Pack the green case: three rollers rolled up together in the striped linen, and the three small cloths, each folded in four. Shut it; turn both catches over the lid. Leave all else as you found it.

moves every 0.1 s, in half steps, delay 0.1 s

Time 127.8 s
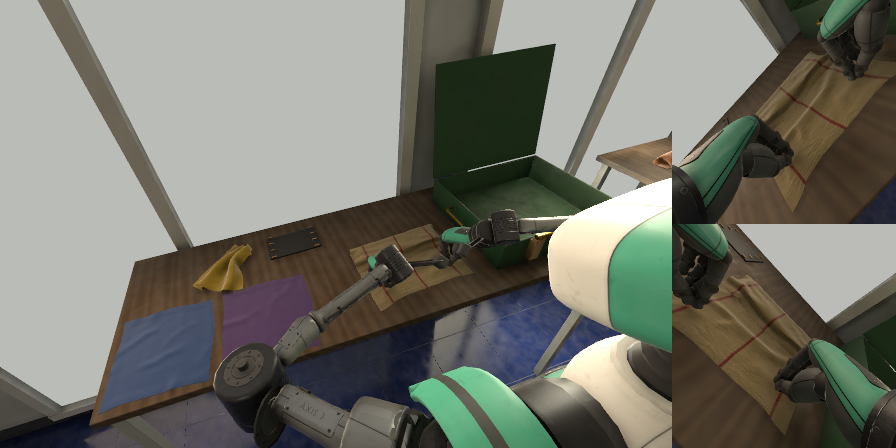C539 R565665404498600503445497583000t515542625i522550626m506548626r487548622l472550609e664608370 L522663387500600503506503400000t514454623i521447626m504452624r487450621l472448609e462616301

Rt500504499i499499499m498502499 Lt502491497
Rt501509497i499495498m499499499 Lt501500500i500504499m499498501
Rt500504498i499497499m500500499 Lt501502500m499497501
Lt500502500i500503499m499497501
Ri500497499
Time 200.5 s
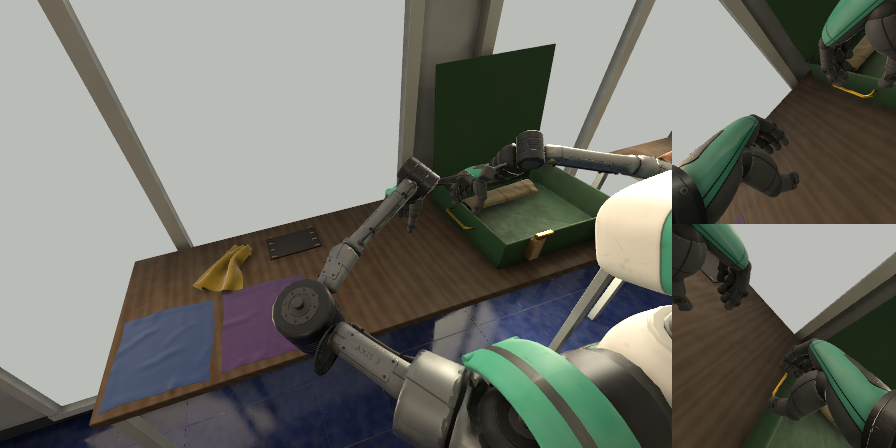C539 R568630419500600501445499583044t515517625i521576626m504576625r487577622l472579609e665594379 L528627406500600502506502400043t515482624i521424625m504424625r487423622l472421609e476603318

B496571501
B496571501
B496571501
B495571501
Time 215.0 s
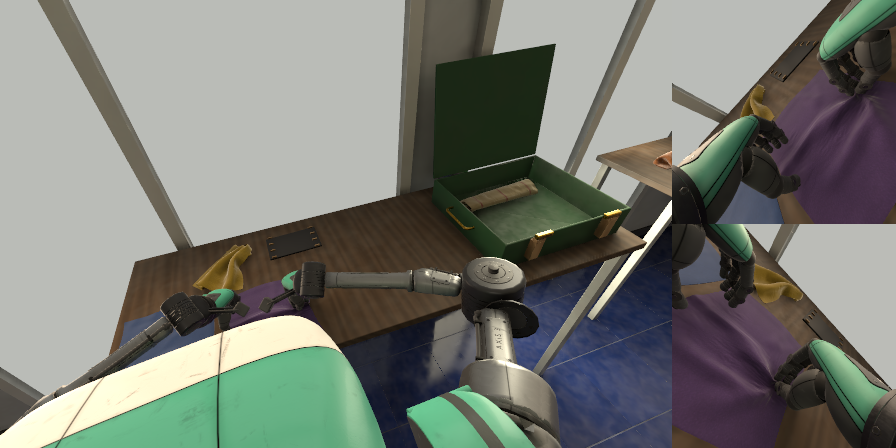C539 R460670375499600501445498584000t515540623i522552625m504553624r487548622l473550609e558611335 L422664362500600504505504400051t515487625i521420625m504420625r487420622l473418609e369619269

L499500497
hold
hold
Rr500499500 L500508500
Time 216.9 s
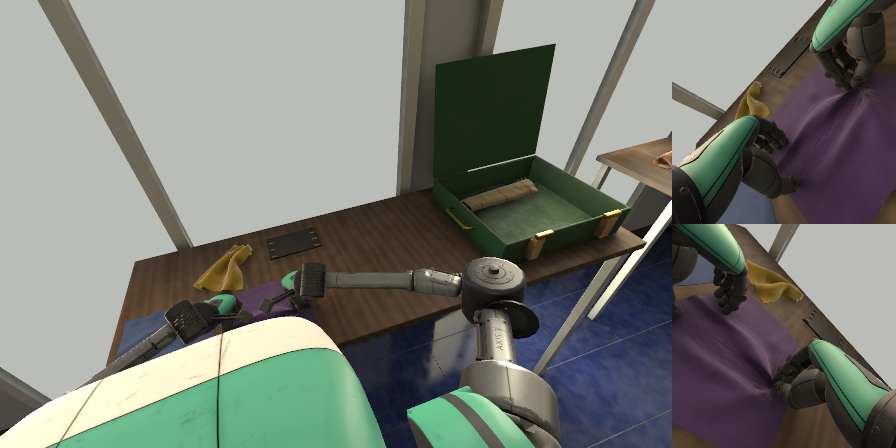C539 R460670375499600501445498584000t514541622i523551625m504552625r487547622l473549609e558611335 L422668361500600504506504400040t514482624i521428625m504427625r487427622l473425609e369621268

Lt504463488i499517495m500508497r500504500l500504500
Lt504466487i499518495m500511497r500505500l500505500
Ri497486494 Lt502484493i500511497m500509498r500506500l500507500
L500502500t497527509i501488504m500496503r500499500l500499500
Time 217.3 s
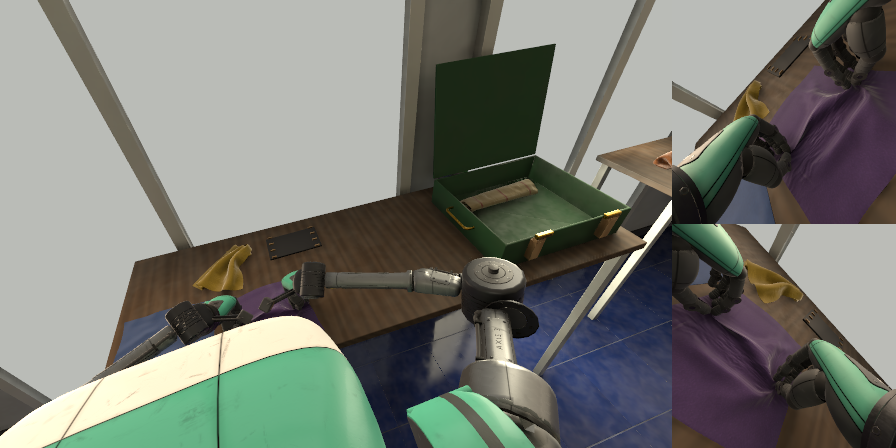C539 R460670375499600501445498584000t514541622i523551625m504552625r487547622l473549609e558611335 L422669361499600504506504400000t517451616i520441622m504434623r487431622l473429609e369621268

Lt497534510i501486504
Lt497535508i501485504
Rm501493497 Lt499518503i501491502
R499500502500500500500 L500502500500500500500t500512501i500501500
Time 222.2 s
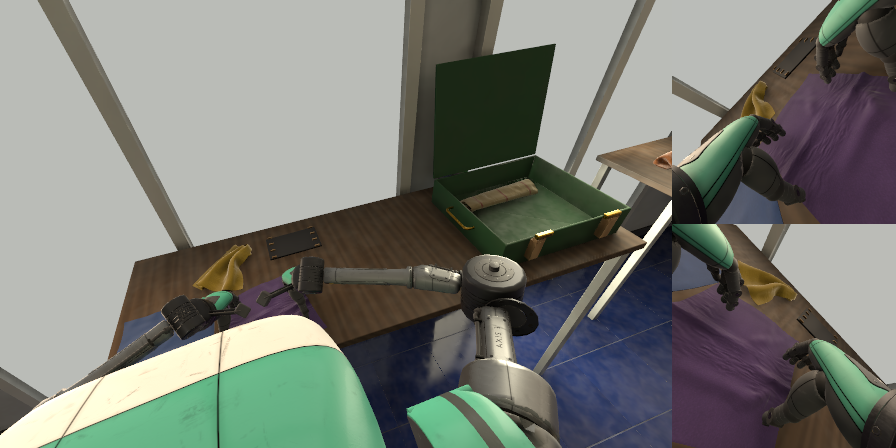C539 R461667376499600501449499586085t515497625i521597625m504597625r487597622l472598606e557609335 L421665361500600503510503401084t515503624i521404626m504403625r487403622l473404606e369620269

R502496504500506500500 L497494498500494500500
R501494503
R501494503501504498500 L497496498500496500500
R501494503501504498500 L499494497500496500500
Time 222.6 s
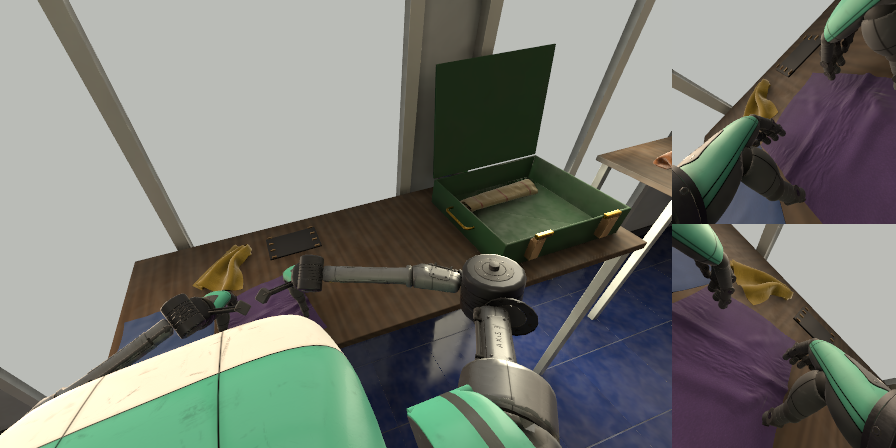C539 R461666377499600501452499588085t515497625i521597625m504597625r487597622l472598606e557609336 L421664361500600503513503401084t515503624i521404626m504403625r487403622l473404606e369620269

R502496504500504500500 L499494497500496500500
L498496499
R502498501498502499500 L498498499500498500500
hold
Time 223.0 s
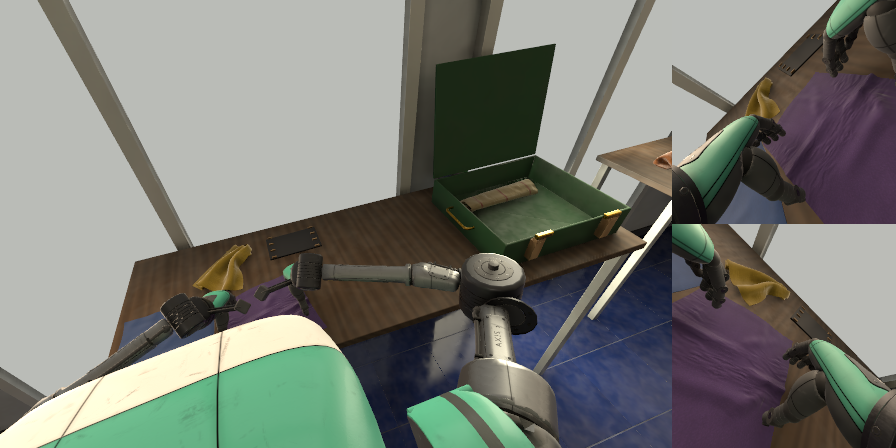C539 R461665378499600501454499589085t515497625i521597625m504597625r487597622l472598606e557609336 L420663360500600503515503401084t515503624i521404626m504403625r487403622l473404606e369619269

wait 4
L501498498
hold
hold
hold
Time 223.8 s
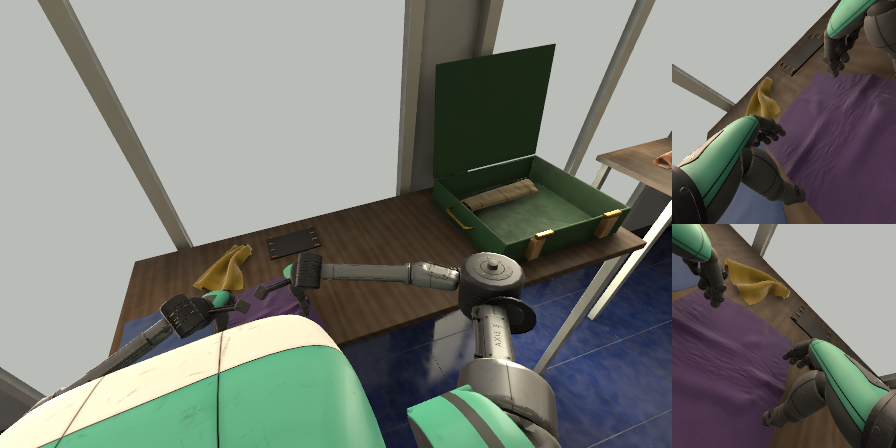C539 R461665378500600501454500589085t515497625i521597625m504597625r487597622l472598606e557609336 L420663360500600503516503401084t515503624i521404626m504403625r487403622l473404606e369619269

R499500502502496501500 L501500498500496500500
R498502503502492501500 L503502495500492500500
R497504505500486500500 L505504491500486500500
R494504506500482500500 L505504491499482502500
R494504506500480500500 L505504491499478502500
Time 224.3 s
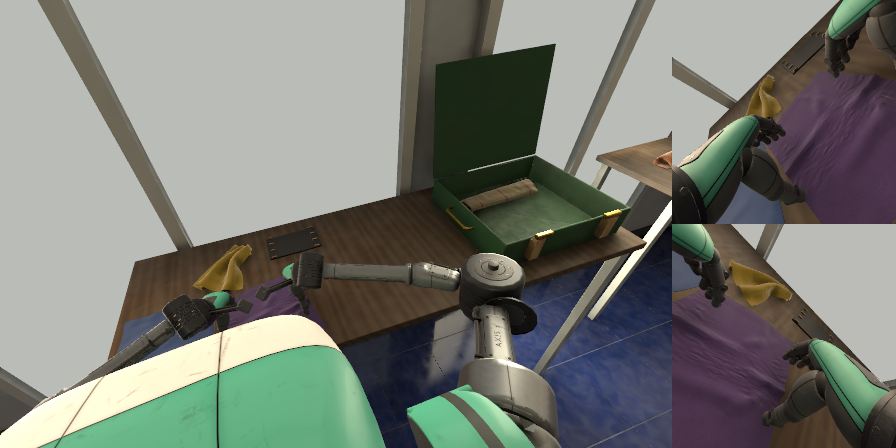C539 R461666378500600501448499586085t515497625i521597625m504597625r487597622l472598606e557609336 L421663359500600503523503403084t515503624i521404626m504403625r487403622l473404606e370620269

R494506506500480500500 L505506491500478500500
R496508507499480502500 L506510490500480500500
R496512507501482503500 L503512490500482500500
R497514505502488501500 L504516493499488502500
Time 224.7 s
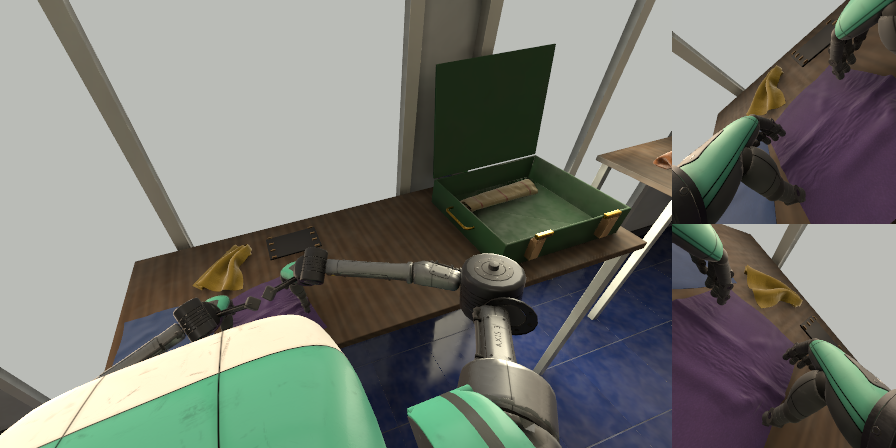C539 R460667380499600500437499577085t515497625i521597625m504597625r487597622l472598606e557609336 L422665357499600503537503407084t515503624i521404626m504403625r487403622l473404606e371622271

R499518502500494500500 L502518497e502502504
R498514499 L501516498
R500512500 L498512499
hold
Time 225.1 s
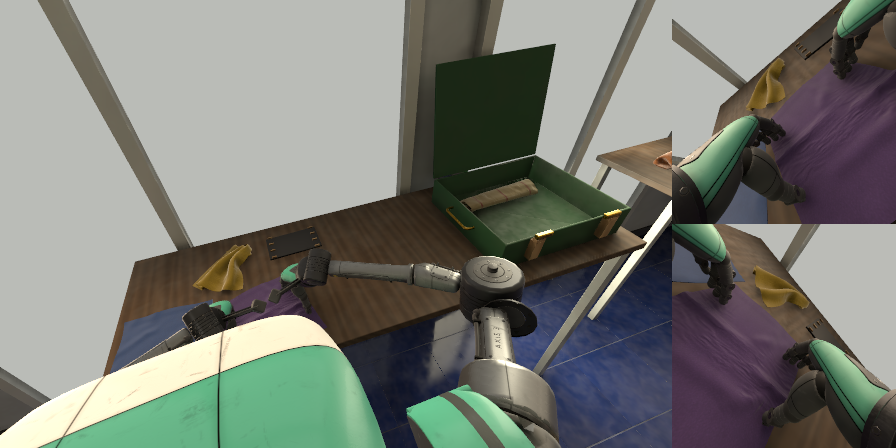C539 R459670380499600500433499575085t515497625i521597625m504597625r487597622l472598606e557610336 L422668357498600502540503409084t515503624i521404626m504403625r487403622l473404606e372622272

L500504500
hold
Rt500500499
hold
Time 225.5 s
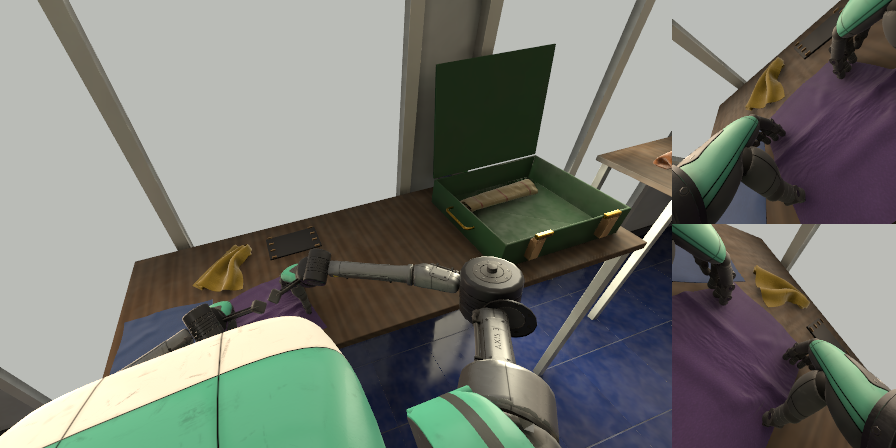C539 R459670380499600500433499575085t515497625i521597625m504597625r487597622l472598606e557611336 L422668357498600502540503408085t515503624i521404626m504403625r487403622l473404606e372623272

Rt500504500i500495500m500494500r500495500l501495502 Lt500493500i500505500m500506500r500506500l500505502
Rt500507500i500489500m500488500r500489500l501490503 Lt500488500i500510500m500511500r500511500
R500504500t500508501i500489500 Lt500490501i499503500m500502500r500506500l500503501
Rt500508501i500496500m500495501r500495500l500498501 L498504499500500500500t501474499i499511500m500506500r500505500l500503501
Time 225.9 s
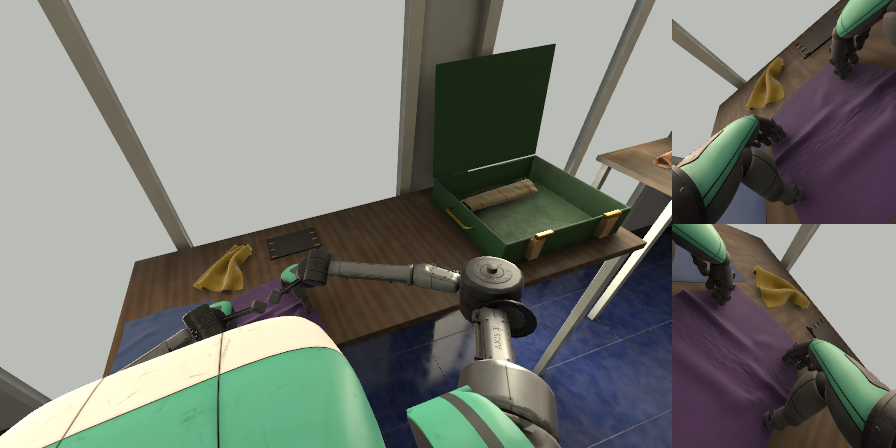C539 R459670380499600501433499575079t515498624i521591626m504592625r487592622l473592608e557611336 L422668357499600502540503408075t514500624i521409626m504409625r488409622l473409608e372623272

Rt500507501i500498500m500498501r500498500l500499500 Lt503461494i499519499m500510499r500504500l499504500
Rt500506500m500499500l500499500 Lt503461492i500520498m500513499r500505500l499503500
Lt502476493i500517497m500515498r500508500l499506499
Rt500505500 Lt500495499m500512499r500512500l499509499
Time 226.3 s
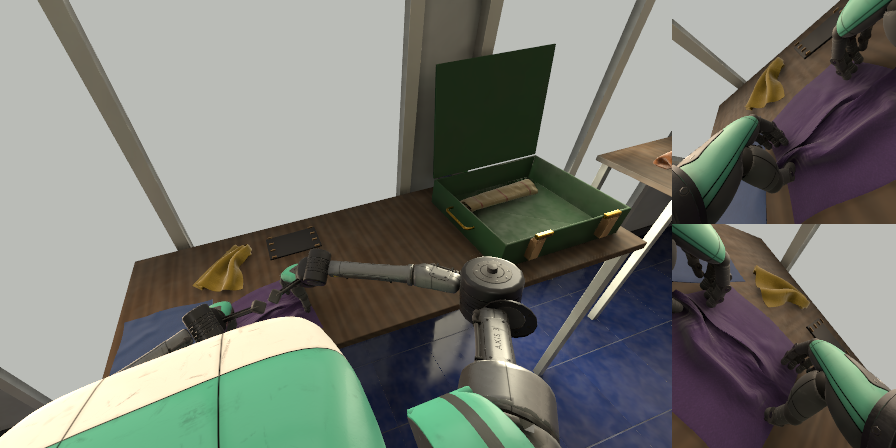C539 R459670380499600500433499575068t515503624i521586625m504586625r487586622l473588609e557611336 L422668357499600502540503409024t516463620i520427625m504420624r488415622l473416611e372623271

Rt501508501i500496500m500498500r500496500l500496500 L500502500t499507504i500504500m500508500r500516500l499514498
Rt501521499i500490499m500494499r500494500l500494500 Lt499510505i500500501m500504501r500513500l500511499
Rt502529498i500486499m500492499r500494500l500495500 Lt499509503r500509500l500508500
Rt501500500i500504500m500502500r500503500l500504500 Lt499506502i500499501m500502501r500505500l500505500
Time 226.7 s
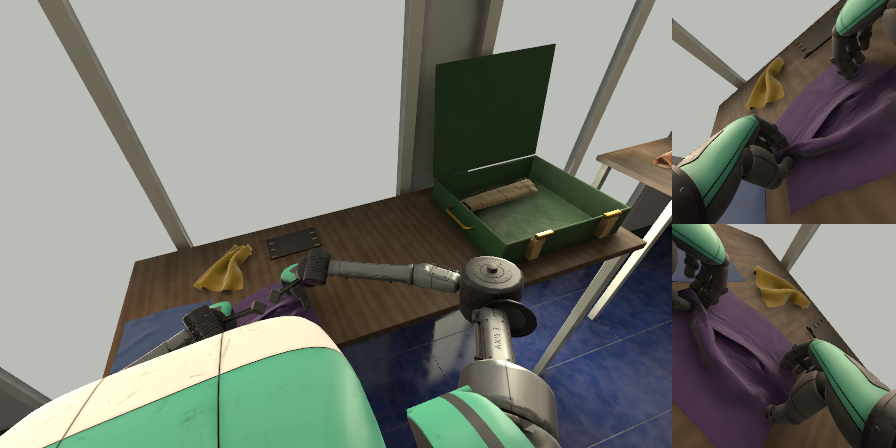C539 R459670380499600500433499575051t515514624i521578625m504582625r487581622l473583609e557610336 L422669356498600502540503408014t516463622i520436624m504432624r488433622l473431609e372623271

Rt500488501l500505500 Lt500505502i500498501r500503500
Rt499481501r500505500
Rt499485500l500501500 Lt500503501r500502500l500501500
Rt500489499i500501500 Ll500502500
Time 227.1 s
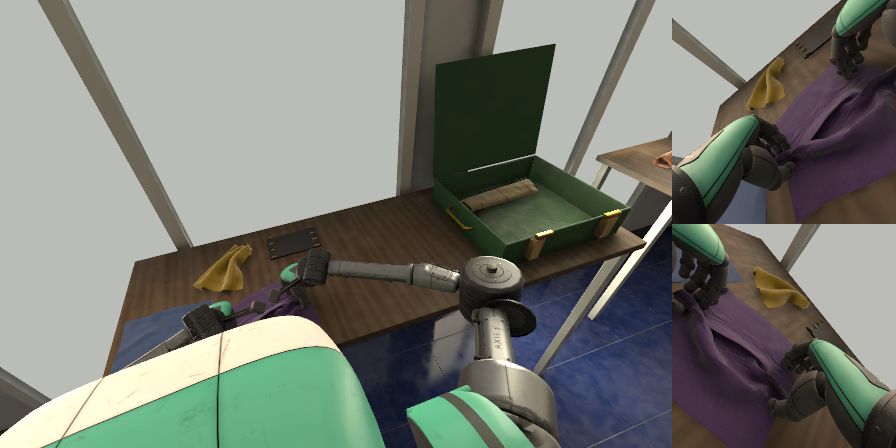C539 R459670380499600500433499575060t515510625i521584625m504585625r487585622l473587609e557610336 L422668357498600502540503408018t515467623i520435625m504433625r488437622l472435609e372623271

R500500500 L500500500
hold
Rt501499500 Lm500501500
Rt500504500
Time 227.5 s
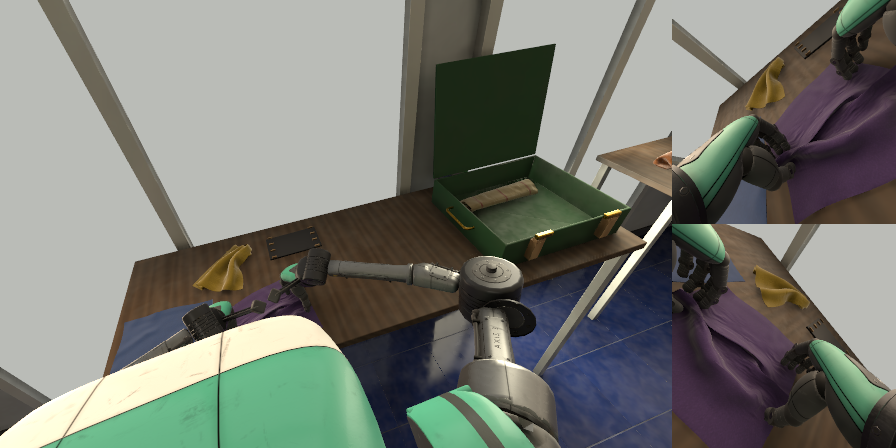C539 R459670380499600500433499575068t515501624i521585625m504585625r487586622l472588609e557611336 L422668357498600502540503408019t515468623i520434625m504433625r488438622l472437609e372623271

Rt500506500
hold
Rt500504500 Lt500502500
hold
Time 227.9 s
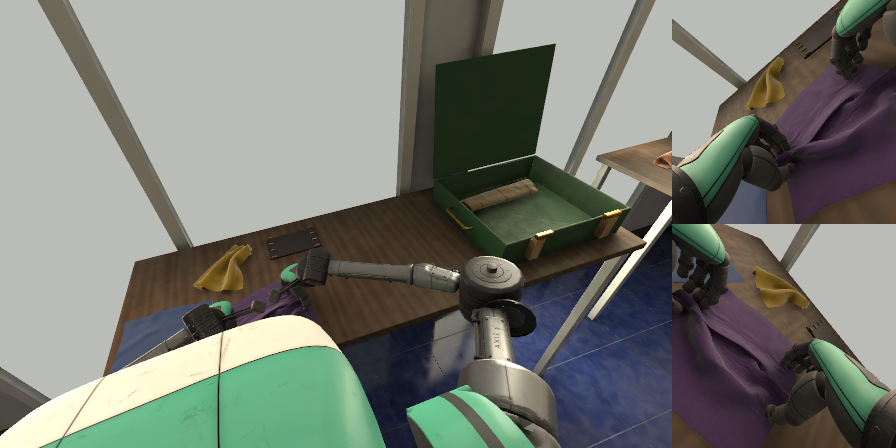C539 R459670380499600501434499575063t515507624i521585625m504585625r487586622l472588609e557610336 L422668357498600502540503408020t515469623i520434625m504434625r488438622l472437609e372623271

Lt500502501
Rt500504500i500497500m500497500r500497500l500497500 Lt500499500i500501500
Rt500506500i500495500m500495500r500495500l500495500 Lt501491498i500505499m500503499
Rt500506500i500495500r500495500l500495500 Lt502482494i500510498m500506499
Rt500506500i500495500m500495500r500495500l500495500 Lt503476491i500513496m500507498r500501500
Ri500495500m500496500r500495500l500495500 Li500510497m500506498r500502500l500502500
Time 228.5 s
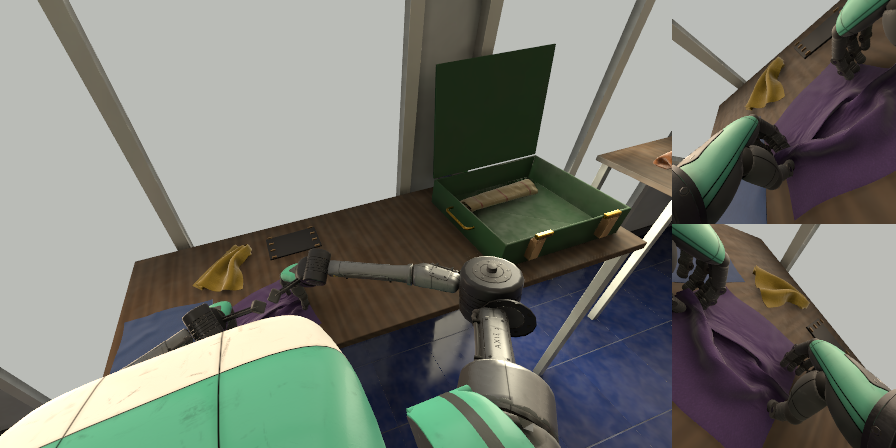C539 R459670380499600501434499575052t515513624i521580625m504580625r487581622l472582609e557610336 L422668357499600502540502408004t516458620i521441624m504438624r488438622l472437609e372623271

Rt500504500i500495500m500496500r500495500l500495500 Lt501486494i500509497m500506498r500503500
Rt500504500i500495500m500496500r500495500l500495500 Lm500504499l500503500
Ri500495500m500496500r500495500l500495500 Lt501487495i499511497m500503500r500503500l500503500
Rt500503500i500495500m500496500r500495500l500495500 Lt501487494i499512496
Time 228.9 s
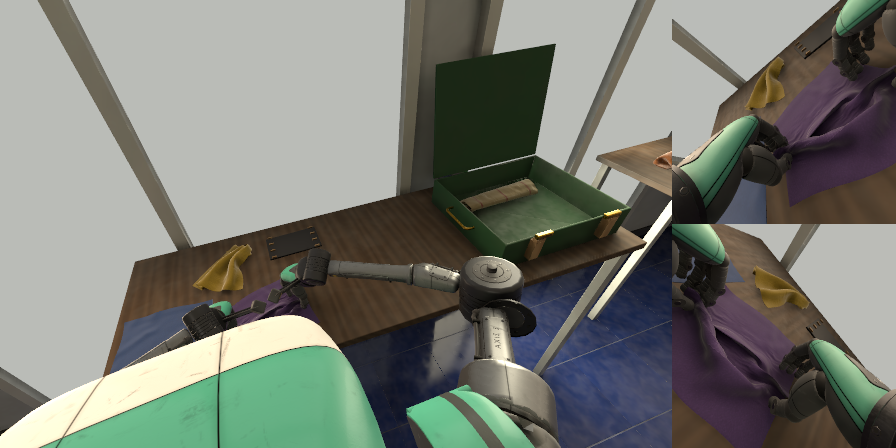C539 R459670380499600501434499575041t515518624i521573625m504575625r487574622l472575609e557610336 L422668357499600502540503408000t517454620i521440624m504443622r488441622l473439609e372623271

Rt500504500i500495500m500496500r500495500l500495500 Lt501486494i499513496m500503500r500502500l500502500
Ri500495500m500496500r500495500l500495500 Lt501485493i500514495m500503499r500502500l500502500
Rt500504500i500495500m500496500r500495500l500495500 Lm500503499r500502500
Ri500495500m500496500r500495500l500495500 Li499515495m500503499r500502500l500502500
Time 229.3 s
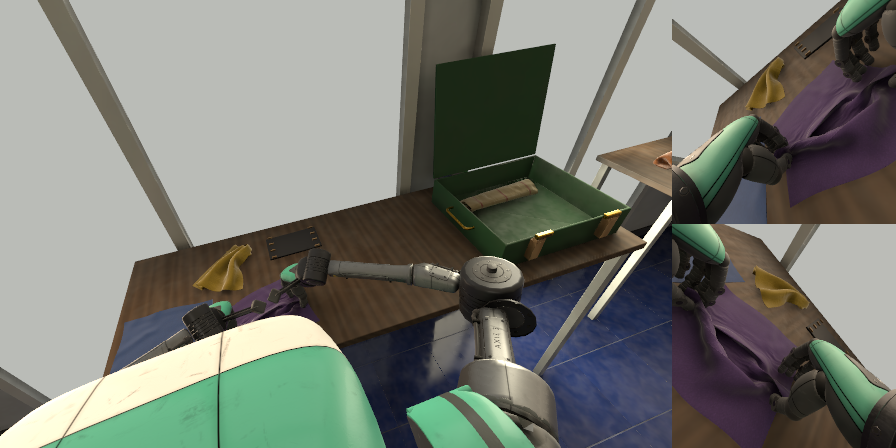C539 R459670380499600501434499575032t515521624i521567625m504570625r487568622l472569609e557610336 L422668357499600502540503408000t517454620i521440625m504445623r488444622l473442609e372623271

Rt500504500i500495500m500496500r500495500l500495500 Lt501485493
Ri500495500m500496500r500495500l500495500
Rt500504500i500495500m500496500r500495500l500495500 Lt501484493m501503499r500501500l500501500
Rt500504500i500495500m500496500r500495500l500495500
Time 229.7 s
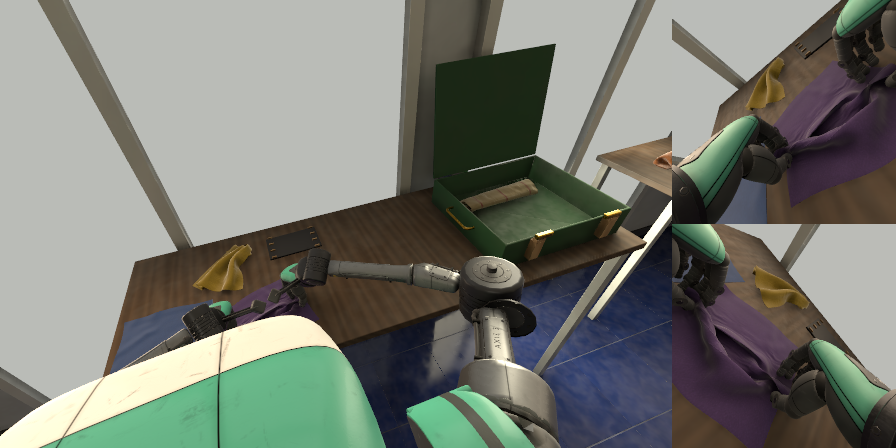C539 R459670380499600501434499575023t515525624i521561625m504565625r487562622l472562609e557610336 L422668357499600502540503408000t517454621i520440625m504445623r488446622l473444609e372623271

Rt500504500i500495500m500496500r500494500l500495500 Lt501483492i500516494m500504499r500501500
Rt500504500i500494500m500496500r500494500l501495500 Ll500501500
Rt500505500i500494500m500496500r500494500l501494500 Lr500501500
Rt500505500i500494499m500496500r500494500l500494500 Li499517494
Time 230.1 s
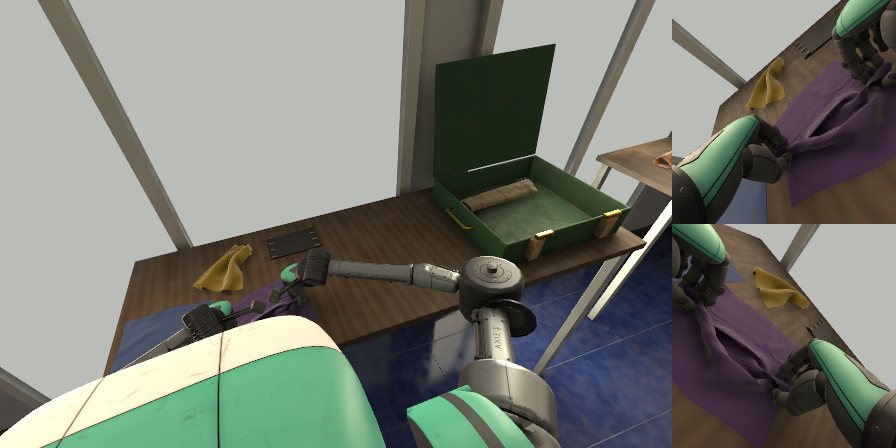C539 R459670380499600501434499575012t515529624i521554626m504560625r487554622l472556609e557610336 L422668357499600502540503408000t517454621i521440625m504446624r488447622l473445609e372623271

Rt500505500i500494498m500496500r500494500l500495500 Lt501483492
Rt499505500i500495499m500496500l500496500 Lm501504498
Rt500505500m500496500 Lr500501500l500501500
Rt500506500m500496500
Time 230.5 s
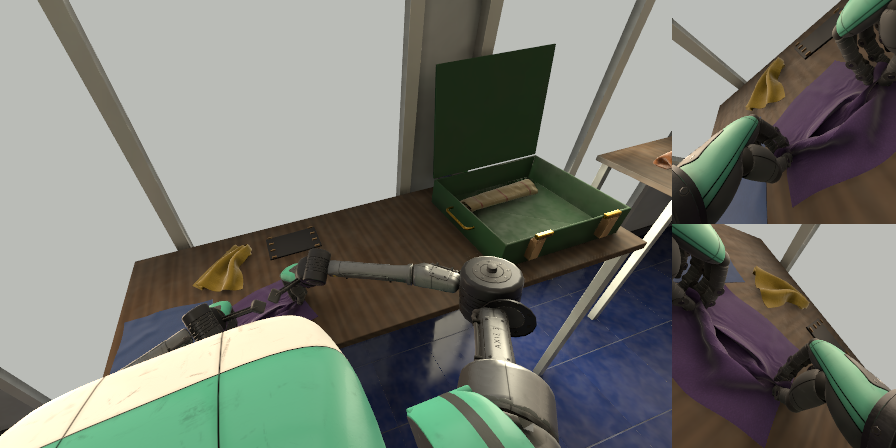C539 R459670380499600501434499575004t515534625i521550625m504555625r487548622l472550610e557610336 L422668357498600502540503408000t517454621i522440626m504446624r488447622l473445609e372623271

Rt500507500m500495500 Lt501482491
Rt500503499i500498499m500495500
Rm500495500r500499500
Rt501512497i499495499m500498499
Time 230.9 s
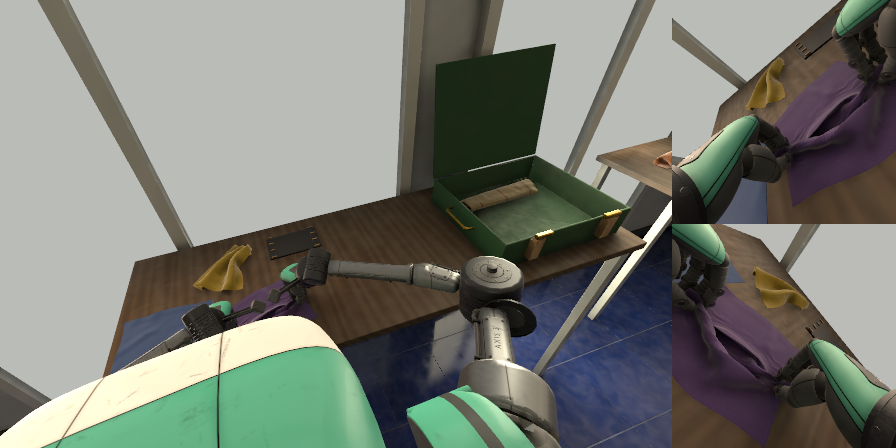C539 R459670380499600501434499575001t515533626i521549625m504551626r487548622l472549609e557610336 L422668357498600502540503409000t518454621i522440626m504446624r488448622l473446609e372623271

Rt502524493i499491497m500497497
Rt504534487i498486494m500494496
Rt504533485i497482492m500492495
Rt504533485
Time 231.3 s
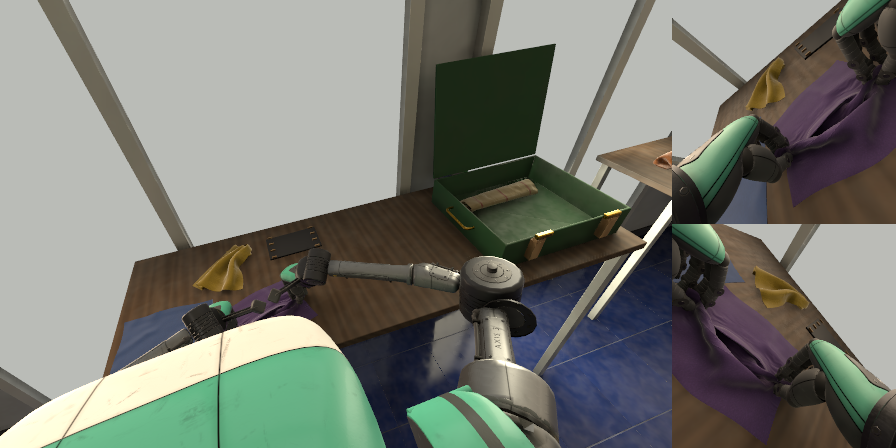C539 R459670380499600501434499575000t515537625i523551626m504552626r487547622l472549609e557610336 L422668357498600502540503408000t518454621i522440626m504446624r488448622l473446609e372623271

hold
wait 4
R500492500 L500492500
R501482498 L499484502
R501474498 L499476502
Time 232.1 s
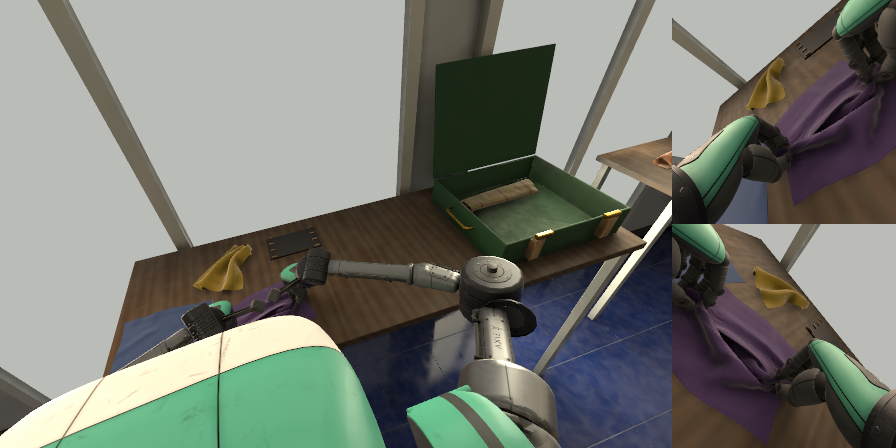C539 R459669380499600501434499575000t514537625i523550626m502552626r487547622l472549609e557610336 L422667357498600502540502409000t518453621i522440626m504446624r488448622l473446609e372622272

R502474497 L502474501501502498500
R502478497500502500500 L500476500
R502484497 L499482502
L499490502
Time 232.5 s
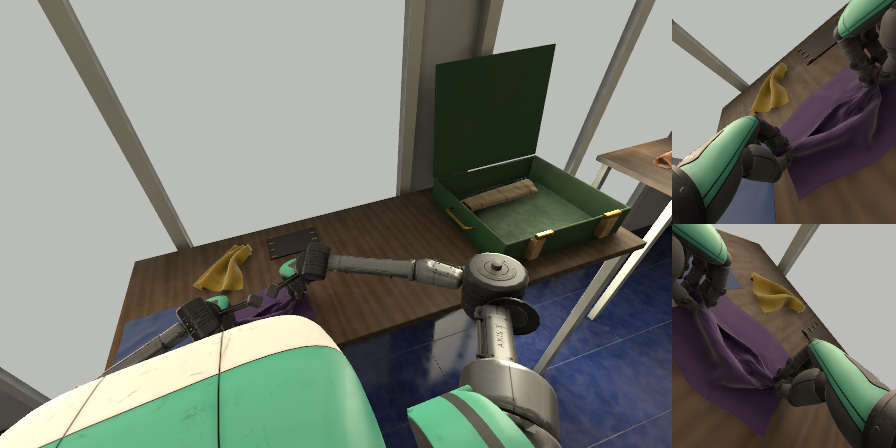C539 R459664380499600501434499575000t513538625i523549625m502552626r487547622l472549609e558608336 L422662357499600502539503408000t518453621i522440626m504446624r488448622l473446609e371621272

R500496500
hold
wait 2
R502492497500502500500 L501492498500502500500
R507482492500504500500 L501482498500504500500
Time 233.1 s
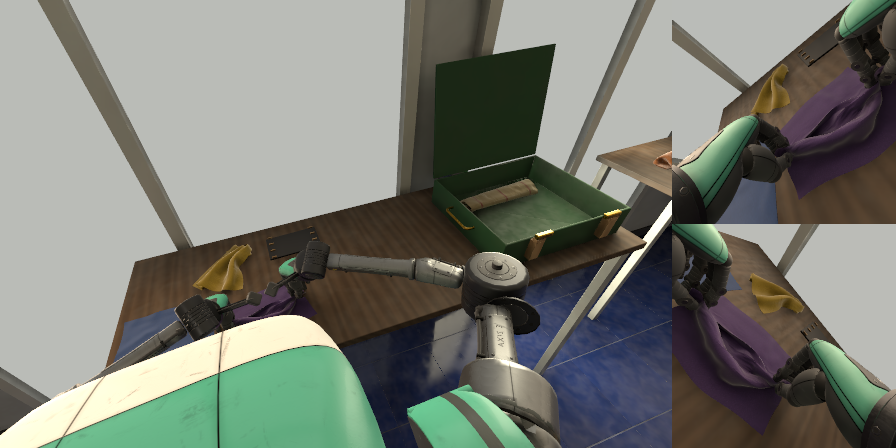C539 R459664380499600501434499575000t513538625i523549625m502552626r487547622l472549609e558608336 L422662357499600502539503408000t518453621i522440626m504446624r488448622l473446609e371620272

R511470488500506500500 L501470498500508500500
R512462486500510500500 L504464498498510499500
R513458485500510500500 L505460496498510499500
R516458484499510497500 L504458498500510500500
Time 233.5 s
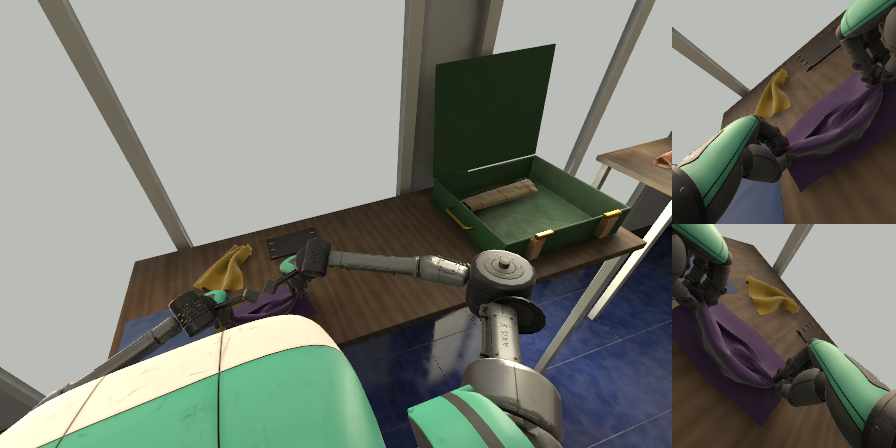C539 R461659378499600501437499578000t513538625i523549625m502552626r487547622l472549609e560606335 L422657357500600502535502406000t518453621i522440626m504446624r488448622l473446609e371619271

R517458482498510499500 L504460498500510500500
R515458481500510500500 L505460496500510500500e494480499
R516460479500512500500 L506458494500510500500e494478499
R515462478500512500500 L507460492500512500500e496480500
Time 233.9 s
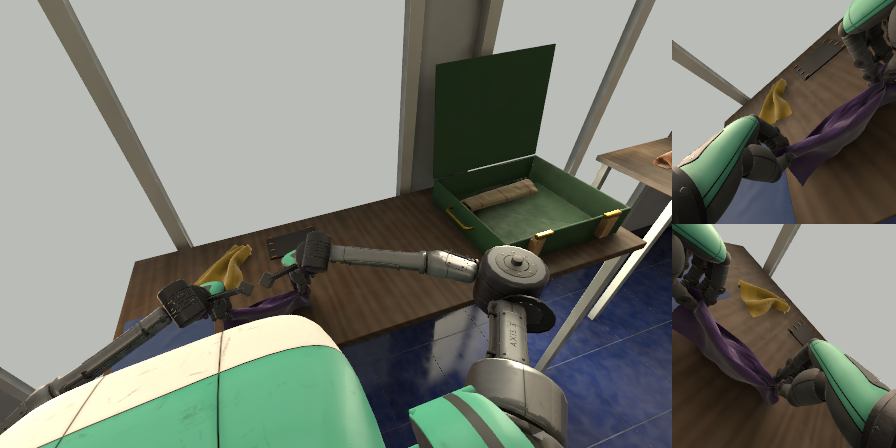C539 R464651375499600501443499582000t513538625i523549625m502552626r487547622l472549609e563603334 L423649356500600502529502404000t518453621i522440626m504446624r488448622l473446609e370616272

R516462477498510499500 L508460493500512500500
R517462478498510499500m502490496 L509462492500510500500
R516466479498508499500 L508464493500510500500
R513472482500508500500 L508470493500508500500
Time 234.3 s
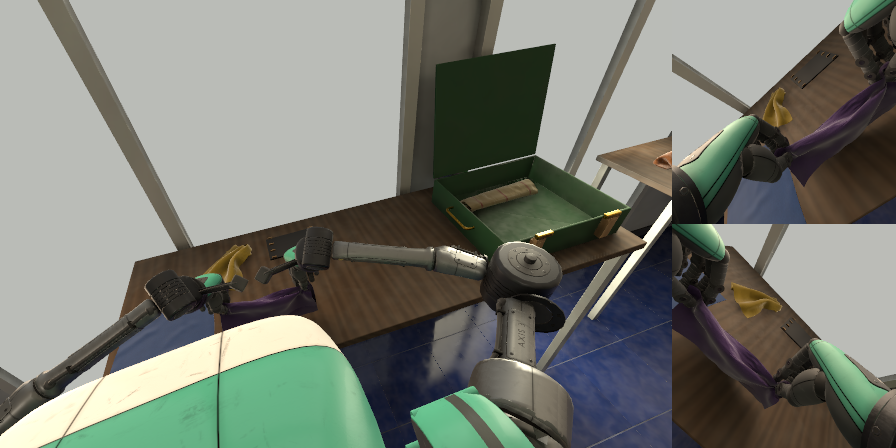C539 R468642370499600501451499587000t513538625i523549625m503552626r487547622l472549609e566600333 L425640354500600502520502402000t518453621i522440626m504446624r488448622l473446609e369611271

R510478487500506500500 L506476494500506500500
R508484491500504500500 L504482498500504500500
R504490493 L501490498
hold
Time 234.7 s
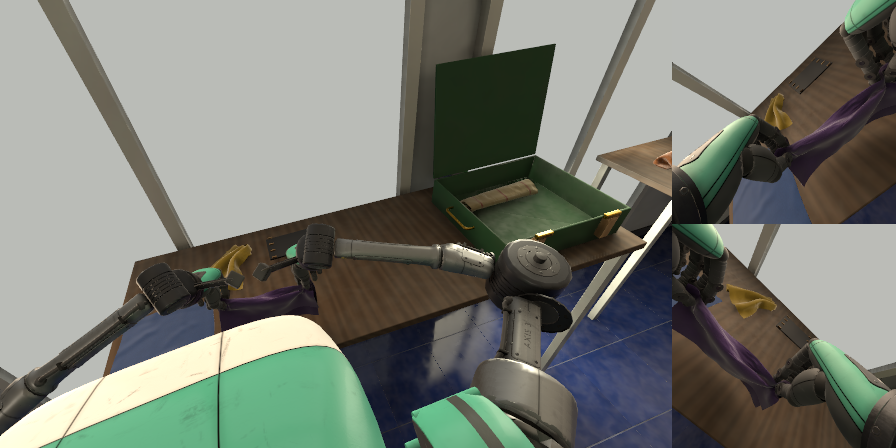C539 R470638367499600501454499589000t513538625i523549625m503552626r487547622l472549609e567598332 L426636353500600502516502401000t518453621i522440626m504446624r488448622l473446609e369610272

hold
hold
hold
hold
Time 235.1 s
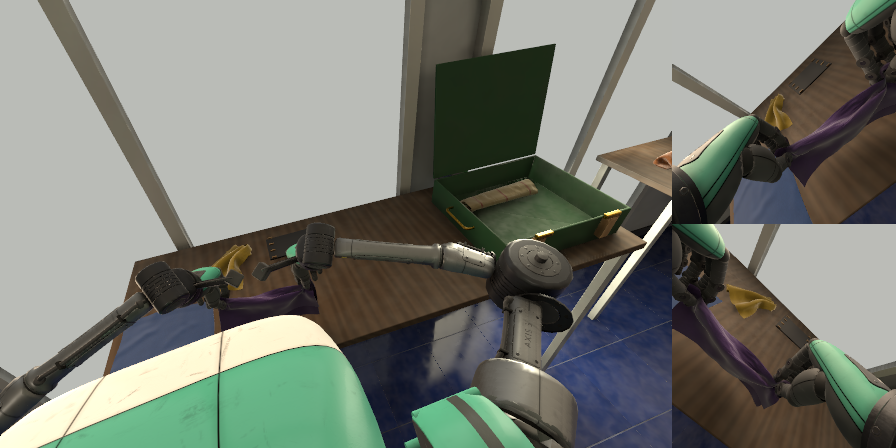C539 R470638367499600501454499589000t513538625i523549625m503552626r487547622l472549609e567598332 L426636353500600502516502401000t518453621i522440626m504446624r488448622l473446609e369610272

hold
R500500500
hold
hold
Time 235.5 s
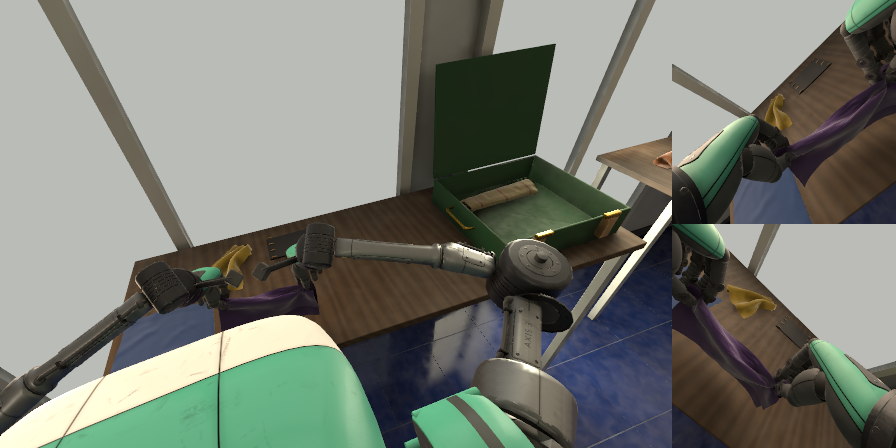C539 R470638367499600501454499589000t513538625i523549625m503552626r487547622l472549609e567598332 L426636353500600502516502401000t518453621i522440626m504446624r488448622l473446609e369610272

hold
hold
hold
hold
hold
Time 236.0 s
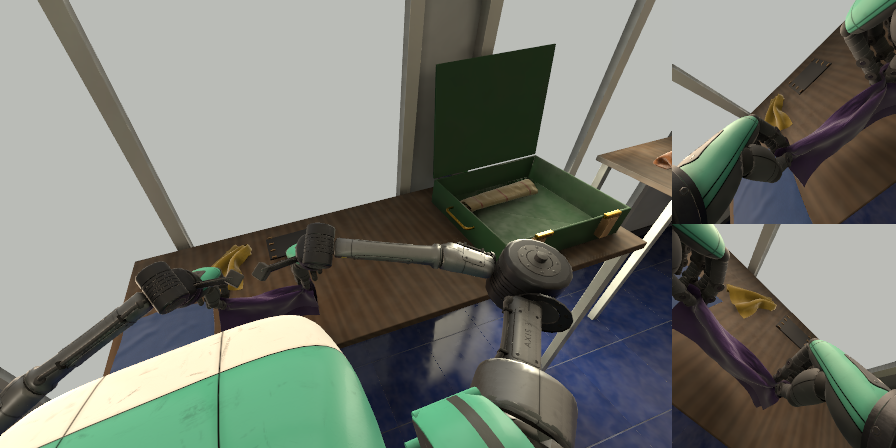C539 R470638367499600501454499589000t513538625i523549625m503552626r487547622l472549609e567598332 L426636353500600502516502401000t518453621i522440626m504446624r488448622l473446609e369610272

hold
R500500500 L500500500
R500506504 L499506502
R499514506 L499514506
R496524511 L496524511
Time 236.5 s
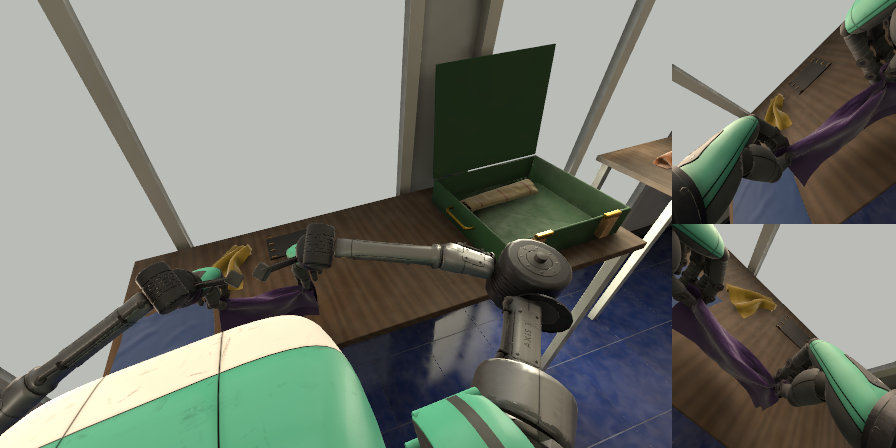C539 R470639368499600501454499589000t513538625i523549625m503552626r487547622l472549609e567599332 L426637354500600502516502401000t518453621i522440626m504446624r488448622l473446609e369611272

R494530515 L494530515
R495532518 L495532518
R495532520 L494532519
R494530522 L493530521
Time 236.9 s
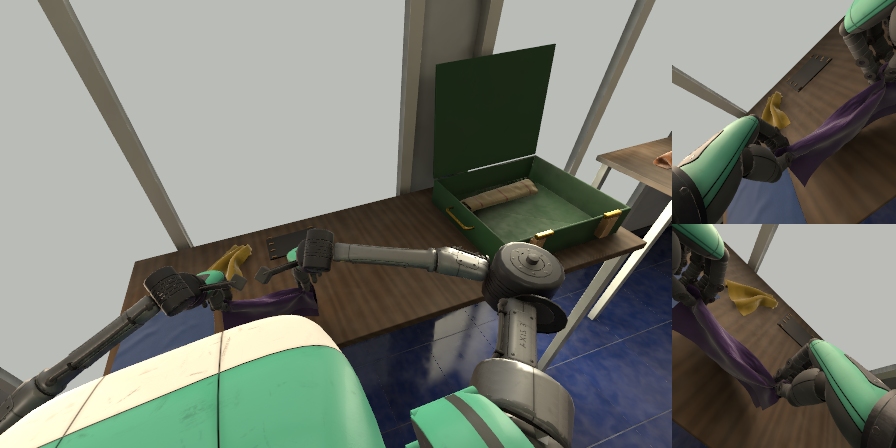C539 R469644371499600501454499589000t513538625i523549625m503552626r487547622l472549609e566601333 L425643357500600502516502401000t518453621i522440626m504446624r488448622l473446609e369613272

R492530523 L492530523
R491528525 L492530523
R493530524 L491530525
R493528524 L492528526e506504506
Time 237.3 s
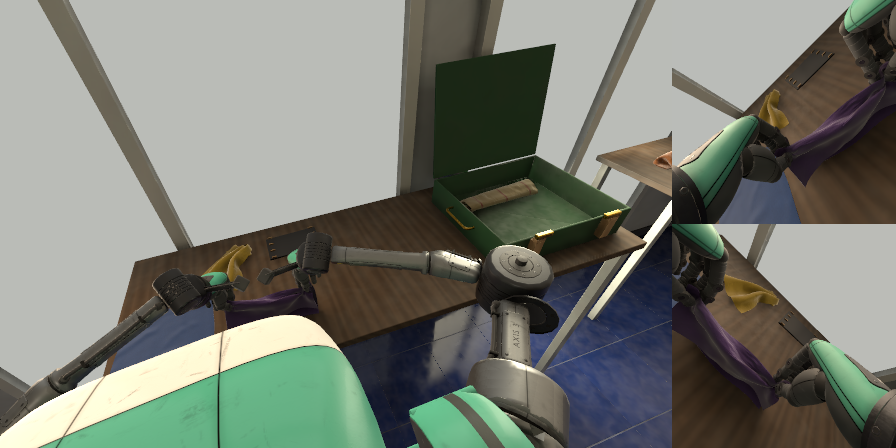C539 R467651376499600500454499589000t513539625i523549625m503552626r487547622l472549609e563604334 L423649362500600502516502401000t518453621i522440626m504446624r488448622l473446609e371616273

R492526526 L493528524
R492526526 L492526526
R492528526 L491528525
R491526525 L491526525
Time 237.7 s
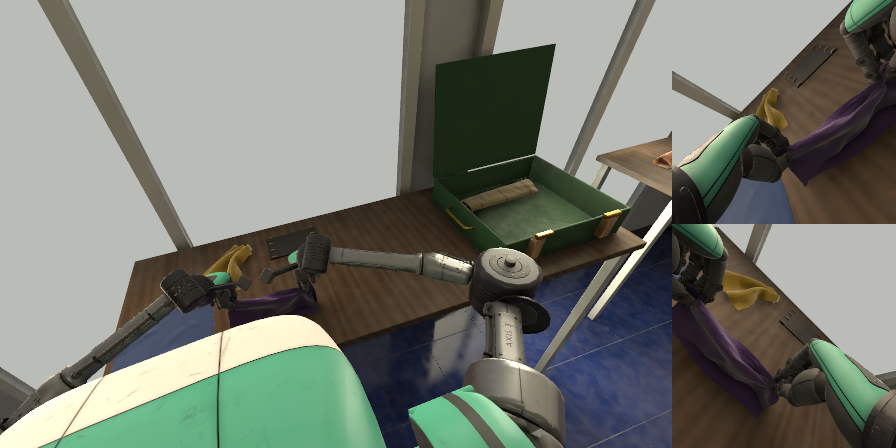C539 R465657381499600500454499589000t513539625i523549625m503552626r487547622l472549609e560606335 L421655368500600502516502401000t518453621i522440626m504446624r488448622l473446609e373617275

R491526527 L491526525
R491526527 L491524527
R491524527 L491524527
R491522527 L491524527
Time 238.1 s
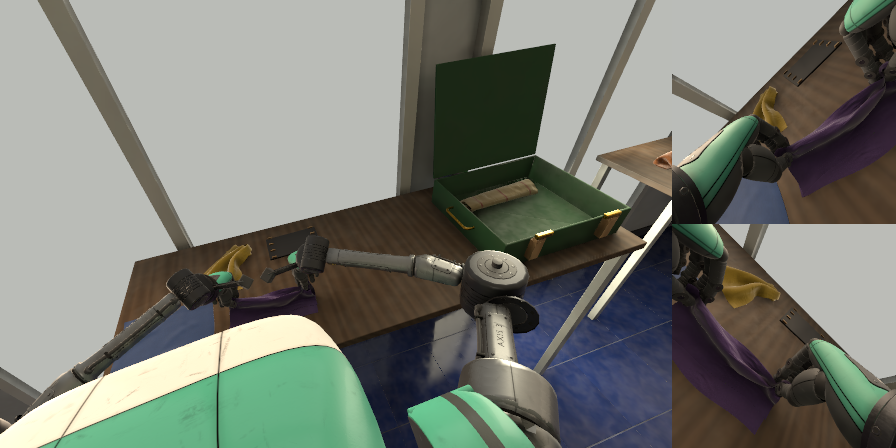C539 R464662387499600500454499589000t513539625i523549625m503552626r487547622l472549609e556608336 L419660373500600502516502401000t518453621i522440626m504446624r488448622l473446609e375619277

R491522527500502500500 L490524526
R492522526 L492520526
R492518523 L492518523
R495512518 L495512518
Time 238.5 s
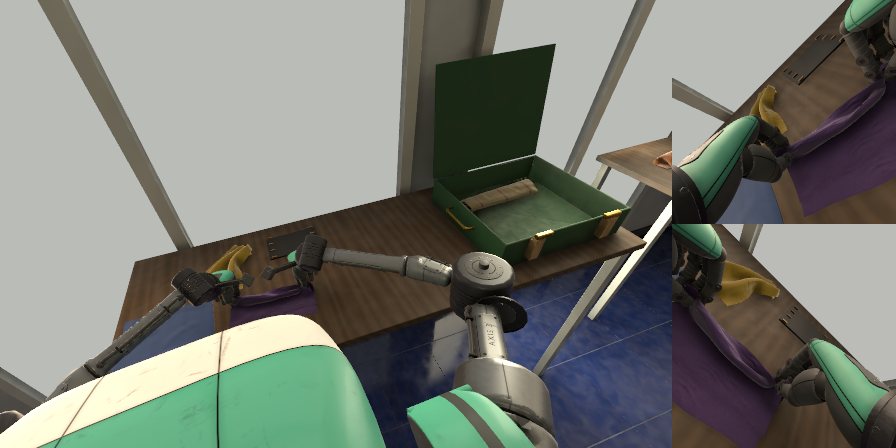C539 R462667392500600500454500589000t513539625i523549625m503552626r487547622l472549609e552610337 L418665378500600502516502401000t518453621i522440626m504446624r488448622l473446609e378621279

R496508511 L496508511
R499504506 L499504506
L499502502
hold
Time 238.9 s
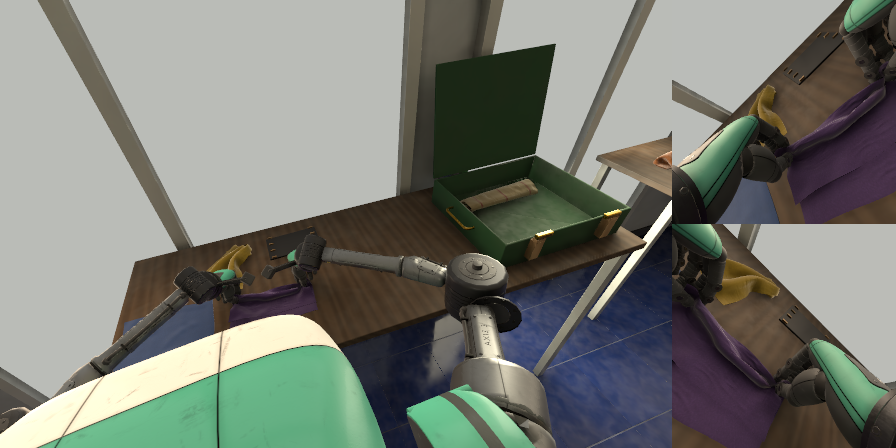C539 R461668394500600500454500589000t513539625i523549625m503552626r487547622l472549609e551610337 L417666380500600502516502401000t518453621i522440626m504446624r488448622l473446609e379621280

hold
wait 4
R500504500503500499500 L501502498502500501500
R501508498504500500500 L501506498504502500500
R499510497503498502500 L501508498504502500500
